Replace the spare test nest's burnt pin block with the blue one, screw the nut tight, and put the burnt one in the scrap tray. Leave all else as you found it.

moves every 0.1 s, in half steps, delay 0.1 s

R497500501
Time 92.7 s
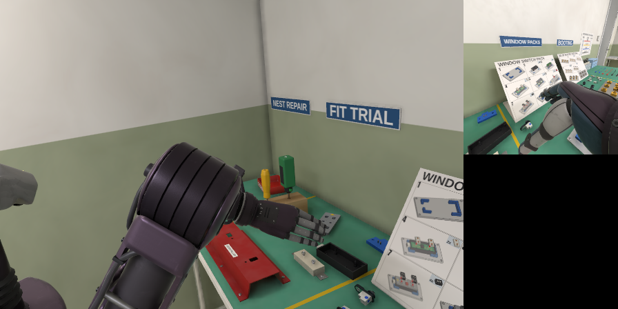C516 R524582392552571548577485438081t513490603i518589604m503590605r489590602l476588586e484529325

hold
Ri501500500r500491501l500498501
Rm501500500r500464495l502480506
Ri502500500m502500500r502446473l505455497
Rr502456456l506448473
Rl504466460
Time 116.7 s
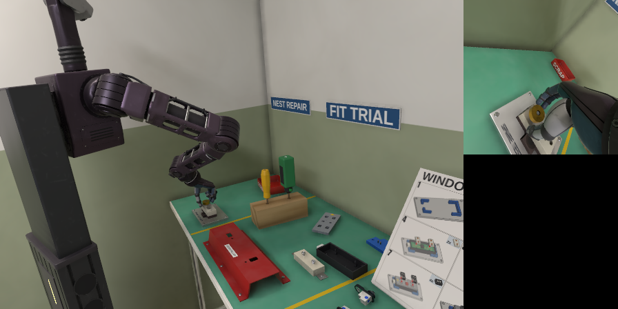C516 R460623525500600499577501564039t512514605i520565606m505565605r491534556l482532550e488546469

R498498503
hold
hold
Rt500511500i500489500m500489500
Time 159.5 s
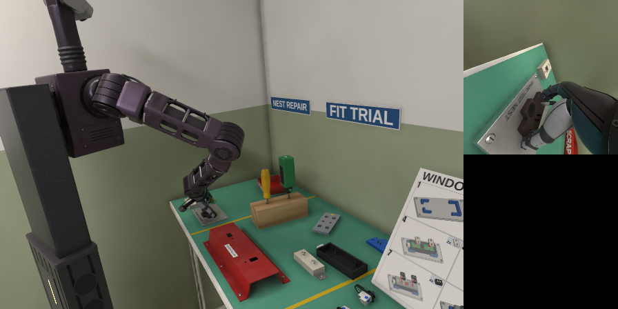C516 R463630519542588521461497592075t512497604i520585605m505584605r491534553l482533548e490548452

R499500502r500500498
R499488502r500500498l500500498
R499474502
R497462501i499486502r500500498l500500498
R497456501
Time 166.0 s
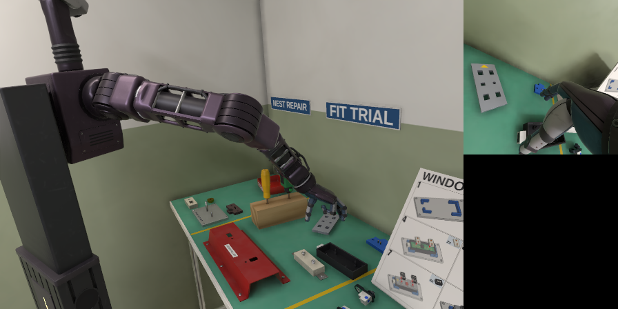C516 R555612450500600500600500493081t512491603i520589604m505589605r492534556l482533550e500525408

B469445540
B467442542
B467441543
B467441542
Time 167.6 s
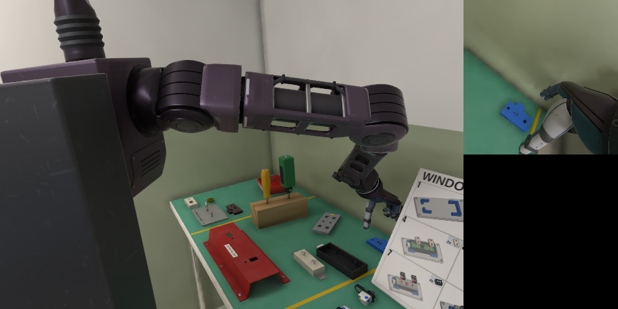C516 R589612438500600500594500533081t512491603i520589604m505589605r492534556l482533550e555525378

hold
hold
hold
hold
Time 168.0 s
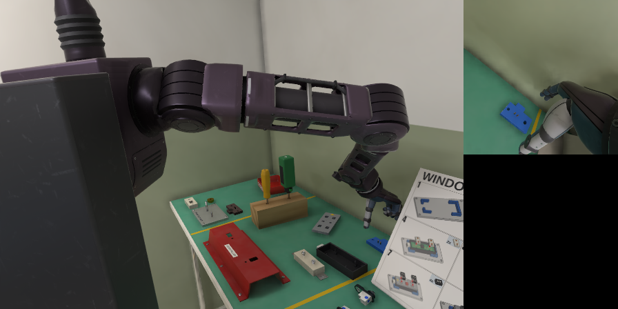C516 R589611438500600500594500534081t512491603i520589604m505589605r492534556l482533550e556525378

R502512497t500504501i500496501m500496500
R506528494t500515501i500485501m500488500
R510544492m500488500
R514552492i500489500m500488500
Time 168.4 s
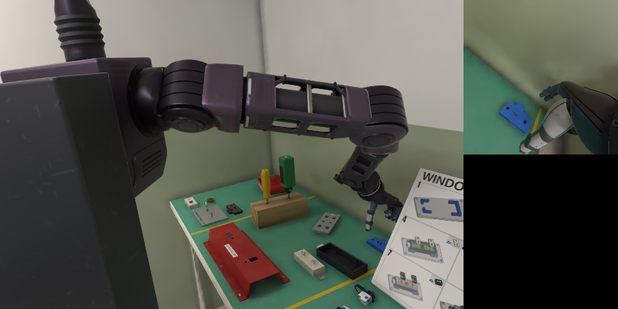C516 R590614438500600500594500533076t512495604i520583606m505585605r492534556l482533550e556527379

R515558491t500504500i500499500m500497500r500500499
R513556491i500499500m500496500
R506548494
R501536498
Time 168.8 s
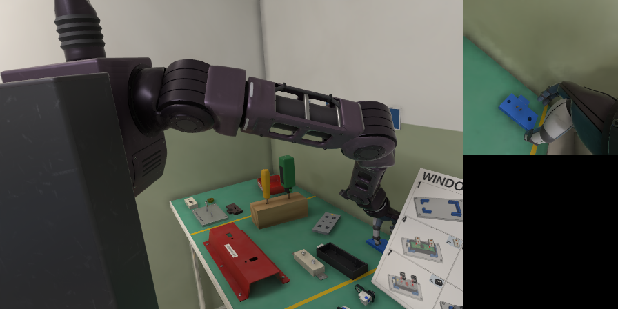C516 R593626436500600500594501534056t513506605i520574606m505575605r492534555l482533550e553534383

R498528499r500500501
R498520499
R498510499
R497502501
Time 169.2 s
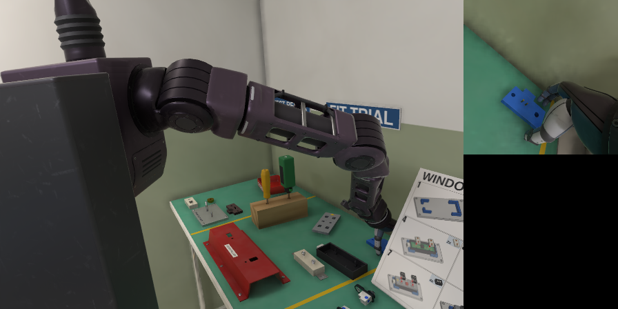C516 R593632436500600500594500534054t513506605i520573605m505573605r492534556l482533550e551539386

hold
hold
Rt500511500i500488500m500488500
R496500502
Rt500511500i500489500m500488500
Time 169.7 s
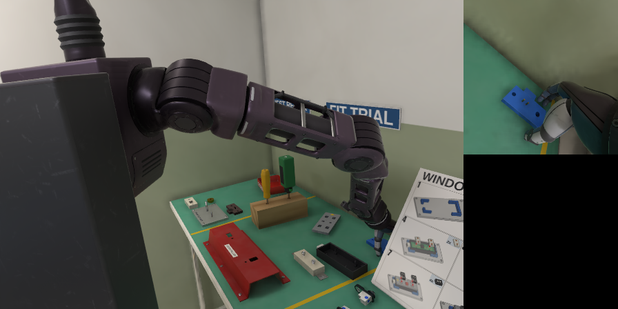C516 R594633436500600500594500533051t512508605i520571606m505572605r492534556l482533550e551539386

Rt500505500i500494500
Ri500496500m500497500
Rt501500500i500498500m500499500
Rt501511498i499494499m500495499r500500498l500500499
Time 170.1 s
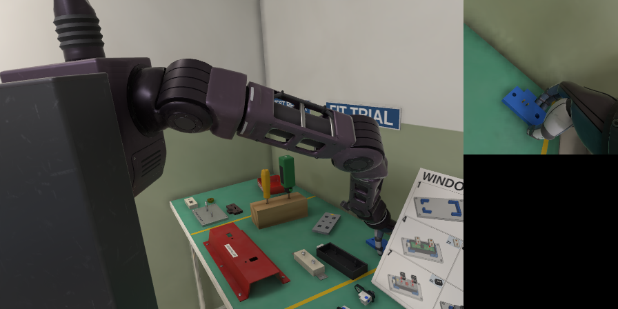C516 R593632436500600500594500534035t512513605i520561606m505560605r492534556l482533550e551539387

Rt502521495i498489497m500491497l500500498
Rt503528492i498486496m499488495r500500497l501500498
R496500500t502525492l501500498
R497492498t503527492i499484496m499486495r500500498l501500498
R497480498r500500498l500500498
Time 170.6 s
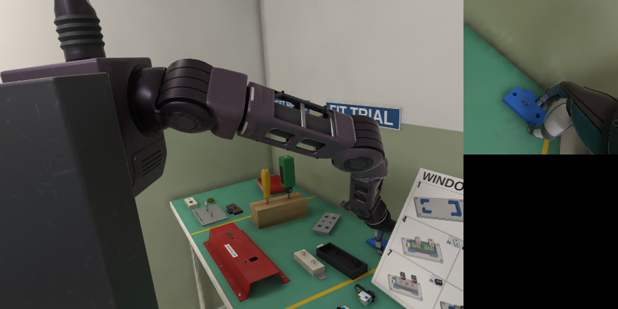C516 R593633436500600500594500534030t512516604i520560605m505559605r492533553l483533548e551539387

R498460499t502527492r500500498l500500498
R497440501t502526492i498486496m500488496r500500498l500500498
R496414500501498498500t502522494i498489497m500490497r500500498
R487400501502492501500t502518496i498490498m500491498r500500498l500501498
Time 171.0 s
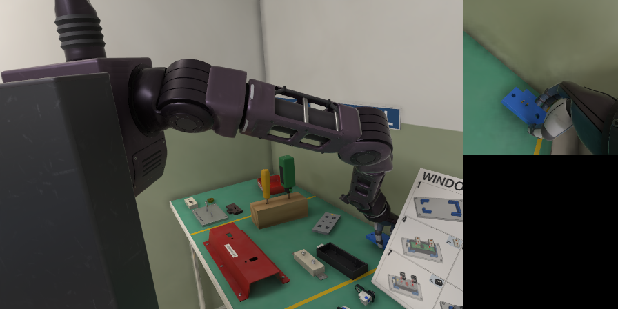C516 R593626436500600500594500534030t512516605i521559605m505559605r492533551l483533545e553534383

R458418507505466503500t501516497i499491498m500492498r500501498
R426446513507438504500t501514497i499492498m500493498
R406472514510422504500t501512498i499493498m500494498l500501499
R403490515512420503500t501511498r499501499
